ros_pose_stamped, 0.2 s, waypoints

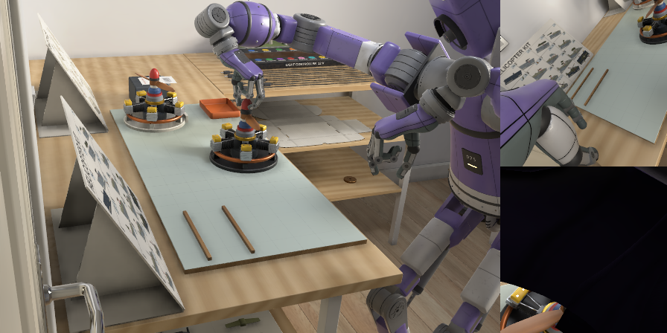R 386 -453 171, 1 -1 -100, -38 93 -1, 23, tips 15 27 125, 24 66 126, 6 65 125, -10 40 66. L 462 71 214, 0 0 -100, -65 76 0, 18, tips 15 -25 125, 15 -70 126, 6 -44 74, -10 -40 66. Base. Camera 1300 679 675, -58 -70 -43, -79 62 6
right_pose: {position: {x: 0.3864, y: -0.4533, z: 0.1711}, orientation: {x: -0.193, y: 0.981, z: -0.003, w: 0.002}}
right_gripper: {position: 0.0231}
right_thumb: {thumb_x: 0.0148, thumb_y: 0.0272, thumb_z: 0.1249}
right_index: {index_x: 0.0238, index_y: 0.0657, index_z: 0.1256}
right_middle: {middle_x: 0.0061, middle_y: 0.0648, middle_z: 0.1253}
right_ring: {ring_x: -0.0098, ring_y: 0.0403, ring_z: 0.0657}
left_pose: {position: {x: 0.4624, y: 0.0706, z: 0.2143}, orientation: {x: 0.346, y: -0.938, z: 0.001, w: 0.001}}
left_gripper: {position: 0.0175}
left_thumb: {thumb_x: 0.0150, thumb_y: -0.0246, thumb_z: 0.1245}
left_index: {index_x: 0.0149, index_y: -0.0703, index_z: 0.1258}
left_middle: {middle_x: 0.0061, middle_y: -0.0439, middle_z: 0.0742}
left_ring: {ring_x: -0.0098, ring_y: -0.0401, ring_z: 0.0658}
base: {forward: 0.0000, left: 0.0000, turn_left: 0.000}

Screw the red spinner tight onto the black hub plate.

right_pose: {position: {x: 0.3860, y: -0.4553, z: 0.1701}, orientation: {x: 0.037, y: 0.999, z: -0.004, w: 0.001}}
right_gripper: {position: 0.0056}
right_thumb: {thumb_x: 0.0168, thumb_y: 0.0452, thumb_z: 0.1199}
right_index: {index_x: 0.0228, index_y: 0.0577, index_z: 0.1236}
right_middle: {middle_x: 0.0061, middle_y: 0.0578, middle_z: 0.1223}
right_ring: {ring_x: -0.0098, ring_y: 0.0403, ring_z: 0.0627}
left_pose: {position: {x: 0.4621, y: 0.0702, z: 0.2142}, orientation: {x: 0.346, y: -0.938, z: 0.001, w: 0.001}}
left_gripper: {position: 0.0172}
left_thumb: {thumb_x: 0.0149, thumb_y: -0.0247, thumb_z: 0.1245}
left_index: {index_x: 0.0147, index_y: -0.0697, index_z: 0.1258}
left_middle: {middle_x: 0.0059, middle_y: -0.0433, middle_z: 0.0737}
left_ring: {ring_x: -0.0098, ring_y: -0.0403, ring_z: 0.0651}
base: {forward: -0.0001, left: 0.0001, turn_left: 0.000}
